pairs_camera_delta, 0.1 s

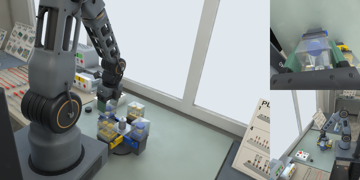R -115 64 830, -19 85 49, 60 -29 75, 61. Base. Camera 591, 9 -90 -43

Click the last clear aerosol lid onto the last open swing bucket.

position x=-1 y=+12 z=+6 rotation rx=+0.1 ry=+0.0 rz=+0.0 grip=-10 | base forward=+0 left=+0 turn_left=+0.0
